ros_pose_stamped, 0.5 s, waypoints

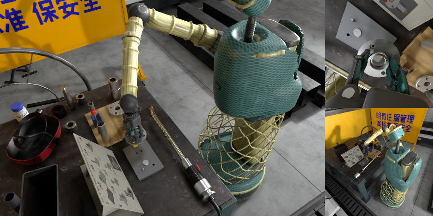R 722 44 149, 0 -1 -100, 42 -91 1, 57. Base. Camera 852 954 1226, -22 -67 -71, -93 37 -6
pose: {position: {x: 0.7219, y: 0.0441, z: 0.1486}, orientation: {x: 0.977, y: 0.214, z: 0.000, w: 0.006}}
gripper: {position: 0.0566}
base: {forward: 0.0000, left: 0.0000, turn_left: 0.000}

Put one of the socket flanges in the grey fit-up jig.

pose: {position: {x: 0.7175, y: 0.1483, z: 0.1101}, orientation: {x: 0.988, y: 0.155, z: 0.001, w: 0.003}}
gripper: {position: 0.0468}
